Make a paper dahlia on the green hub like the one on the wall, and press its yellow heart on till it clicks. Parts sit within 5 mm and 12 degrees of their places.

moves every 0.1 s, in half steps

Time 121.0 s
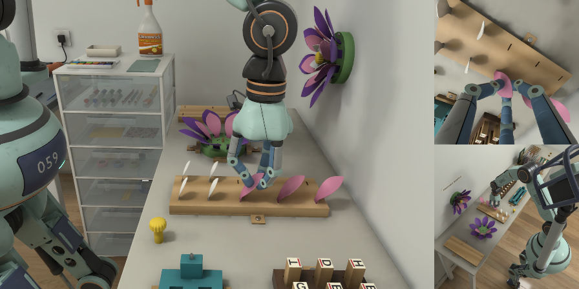C526 R517575370500600500600500500003t500487647i507504646m493504646e462446384

R502488500
R502472500
R500458500
R498446500
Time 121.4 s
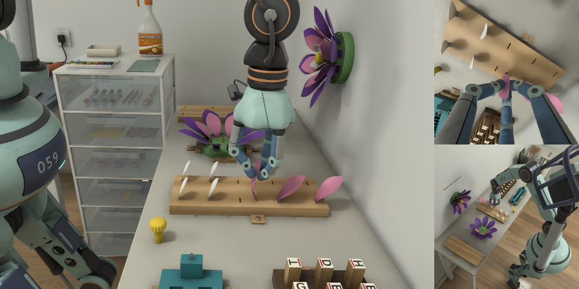C526 R517569370500600500600500500001t500489646i506504646m493504646e459443384

R499442504t500501500
R497448521
R493462541
R489476568t500502499
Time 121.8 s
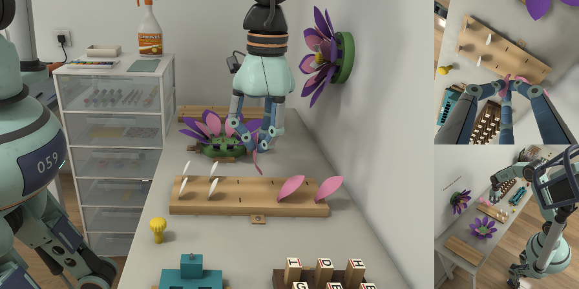C526 R516558374500600500600500500001t500489646i507503646m493504646e453437388

R486486593
R484494605502500500500
R482498609
R482500609
